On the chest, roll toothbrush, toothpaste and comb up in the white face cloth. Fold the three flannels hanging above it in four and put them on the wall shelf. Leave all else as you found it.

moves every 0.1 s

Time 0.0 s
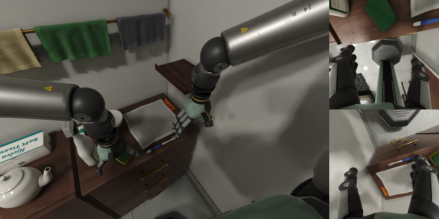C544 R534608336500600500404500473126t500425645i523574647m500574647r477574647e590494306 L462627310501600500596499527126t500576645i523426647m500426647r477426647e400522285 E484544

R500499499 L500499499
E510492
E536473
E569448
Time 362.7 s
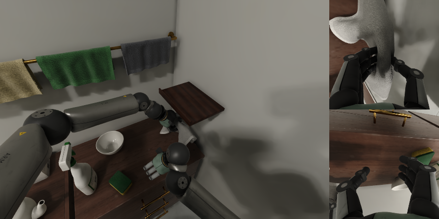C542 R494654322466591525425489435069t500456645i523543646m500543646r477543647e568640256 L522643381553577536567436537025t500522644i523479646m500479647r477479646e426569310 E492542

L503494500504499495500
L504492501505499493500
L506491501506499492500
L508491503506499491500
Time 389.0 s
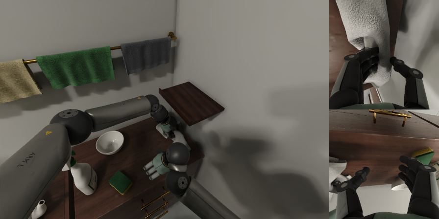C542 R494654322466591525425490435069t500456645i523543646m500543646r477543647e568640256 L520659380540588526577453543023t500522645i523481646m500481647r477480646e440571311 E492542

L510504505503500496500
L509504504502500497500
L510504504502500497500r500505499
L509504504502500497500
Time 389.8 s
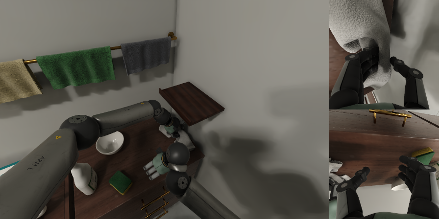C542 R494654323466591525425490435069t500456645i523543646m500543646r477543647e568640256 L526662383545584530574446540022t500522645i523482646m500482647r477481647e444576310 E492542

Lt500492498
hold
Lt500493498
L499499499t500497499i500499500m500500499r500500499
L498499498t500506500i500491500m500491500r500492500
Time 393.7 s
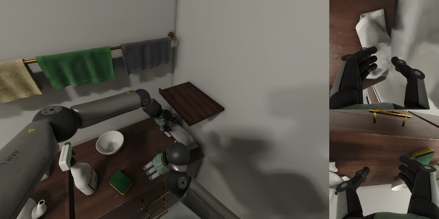C542 R494654322466591525425490435069t500456645i523543646m500543646r477543647e568640256 L513650385543585531575447541033t500526645i523475646m500476647r477476647e432568311 E492542

L520516495499501497500t500498500i500501500m500501500r500501500
L521516495499501498500t500495500i500505500m500505500r500505500
L520515495499501499500
L518514495499501499500t500499500i500501500m500501500r500501500
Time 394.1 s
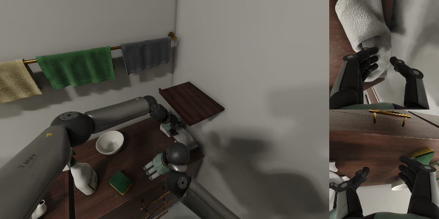C542 R494654322466591525425490435069t500456645i523543646m500543646r477543647e568640256 L524658383547584528574446540025t500522645i523479647m500479647r477480647e441573311 E492542

L514511496t500495498i500502499m500502499r500502499
L510508496t500499500i500501500m500501500r500501500
L505503497500500500500t500497499i500502500m500502500r500502500
Lt500495499i500503500m500503500r500503500
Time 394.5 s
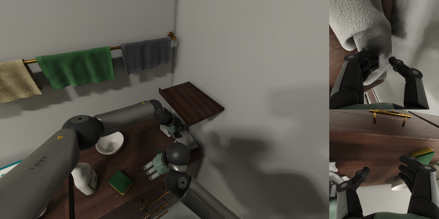C542 R494654323466591525425490435069t500456645i523543646m500543646r477543647e568640256 L528662382547584527574446540021t500520644i523480646m500481646r477481646e445576310 E492542

Lt500494498i500503499m500503499r500504499
Lt500502501i500500501m500499500r500499500
L500499499i500499501
L500500499m500498501
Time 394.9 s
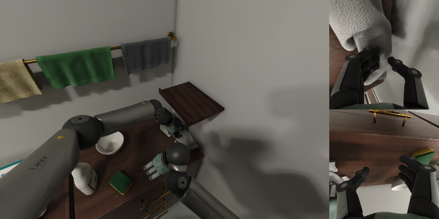C542 R494654323466591525425489435069t500456645i523543646m500543646r477543647e568640256 L528662382547584527573446540019t500518644i523482647m500482646r477482646e446576310 E492542

L500501499
L500502499
L500503499
L499503498
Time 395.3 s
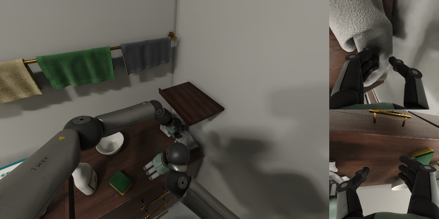C542 R494654323466591525425489435069t500456645i523543646m500543646r477543647e568640256 L529663382547584527574446540022t500520645i523481647m500481647r477481646e446576310 E492542

L499502498
hold
L500500499
hold
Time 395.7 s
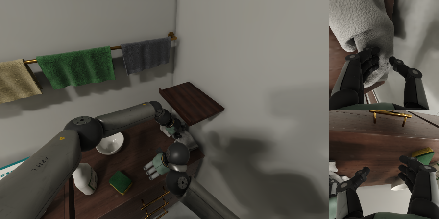C542 R494654323466591525425490435069t500456645i523543646m500543646r477543647e568640256 L528664382547584527574446540021t500520645i523482647m500481647r477481646e446577310 E492542

Li500499500
Lr500499501
L499500498
L497501498
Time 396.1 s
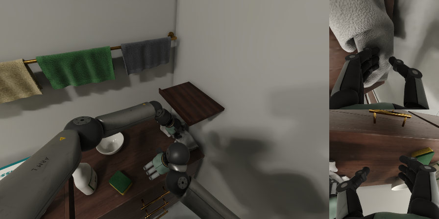C542 R494654323466591525425489435069t500456645i523543646m500543646r477543647e568640256 L528664382547584527574446540021t500520645i523481647m500481647r477481647e446577310 E492542

L495502497i500499500
L494501496
L493501495i500498500
L492500495
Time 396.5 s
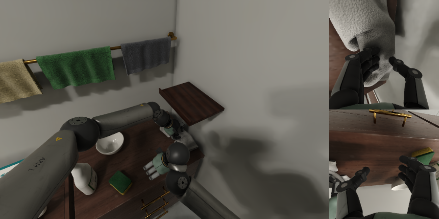C542 R494654323466591525425489435069t500456645i523543646m500543646r477543647e568640256 L526665381547584527574446540020t500520645i523482646m500482646r477481647e443577310 E492542

L492500495
L492499495
L493499495i500498500
L493499495
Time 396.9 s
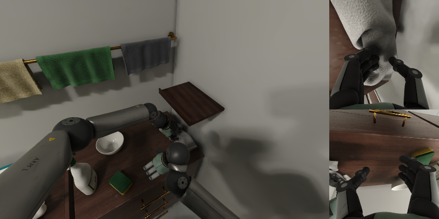C542 R494654323466591525425489435069t500456645i523543646m500543646r477543647e568640256 L523665379547584527574446540021t500520645i523481646m500481647r477481647e438577310 E492542

L492499495i500500501
L493499495
L494499497i500501500
L497499497
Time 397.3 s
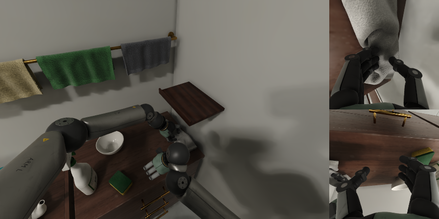C542 R494654323466591525425490435069t500456645i523543646m500543646r477543647e568640256 L520665377547584527574446540021t500520645i523481647m500481647r477481647e435577309 E492542

hold
hold
hold
L499495499
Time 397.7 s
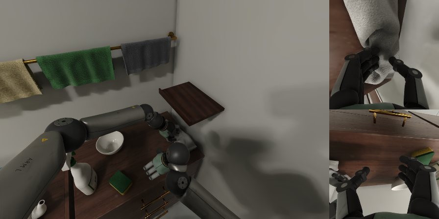C542 R494654323466591525425489435069t500456645i523543646m500543646r477543647e568640256 L520665377547584527574446540021t500520645i523481646m500481647r477481647e434577309 E492542

L500490499
L502486501
L504486503
L509490506
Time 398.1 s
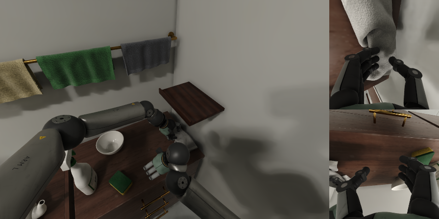C542 R494654323466591525425490435069t500456645i523543646m500543646r477543647e568640256 L521660378547584527573445540021t500520645i523481646m500481647r477481647e434575310 E492542

L513495509
L513502509
L510507507
L505509504500500500500
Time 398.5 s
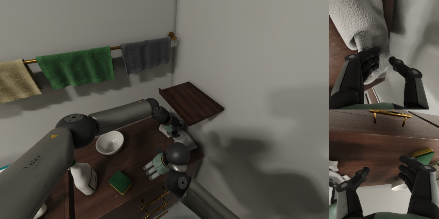C542 R494654322466591525425489435069t500456645i523543646m500543646r477543647e568640256 L526661382547584527574446540021t500520645i523481646m500481647r477481647e443575310 E492542

L502508501
L499506498
L497505497
L494503496
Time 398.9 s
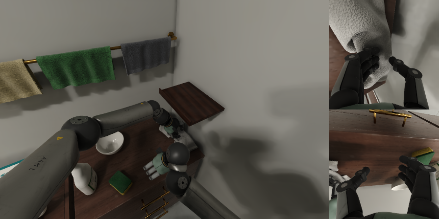C542 R494654323466591525425490435069t500456645i523543646m500543646r477543647e568640256 L526664382547584526574446540021t500520645i523481646m500481647r477481647e445577310 E492542

L492502495r500500499
L491502494
L491501494i500499501
L491500494499500501500
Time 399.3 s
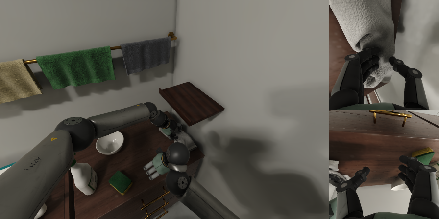C542 R494654323466591525425489435069t500456645i523543646m500543646r477543647e568640256 L522665380547584527574446540021t500520645i523482646m500481647r477481646e440577310 E492542

L491500494i500498501
L491499495499500501500
L491499494499500502500
L491499494
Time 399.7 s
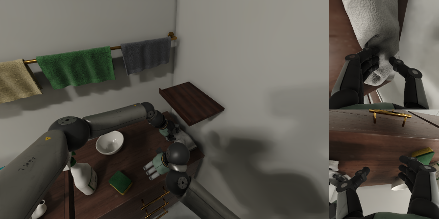C542 R494654323466591525425489435069t500456645i523543646m500543646r477543647e568640256 L519665379546585525574447541021t500520645i523481647m500481647r477481646e436576310 E492542

L491500494499500502500
L491499494499500502500i500500499
L492499494499500502500
L491499495499500502500
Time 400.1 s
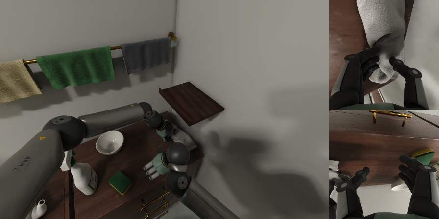C542 R494654323466591525425489435069t500456645i523543646m500543646r477543647e568640256 L515665376543587524576451542021t500520645i523481646m500481647r477481646e433575310 E492542

L492499495i500500501
L494499495499500501500i500500501
L495499496499500501500
hold
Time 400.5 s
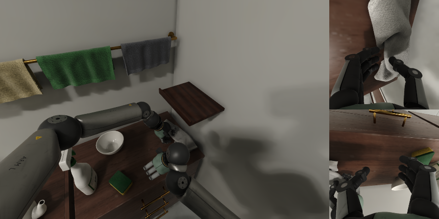C542 R494654323466591525425490435069t500456645i523543646m500543646r477543647e568640256 L512665374542588523577453543021t500520645i523481647m500481647r477481646e431575310 E492542

hold
hold
hold
hold
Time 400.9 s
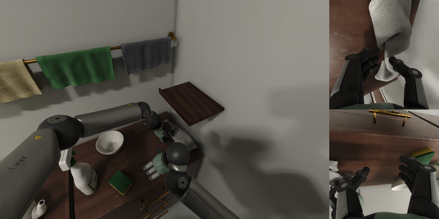C542 R494654323466591525425490435069t500456645i523543646m500543646r477543647e568640256 L512665374541588523577453543021t500520645i523481647m500481647r477481646e431575310 E492542

hold
L500494499
L501489499501500499500
L503485499502500498500
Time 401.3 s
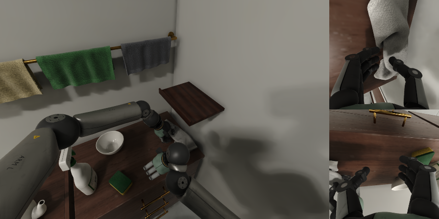C542 R494654322466591525425489435069t500456645i523543646m500543646r477543647e568640256 L512664374542588523577452542021t500520645i523481647m500481647r477481646e430574310 E492542

L507484500501500497500
L513488504501500497500
L519494508501500498500
L522498509501500499500
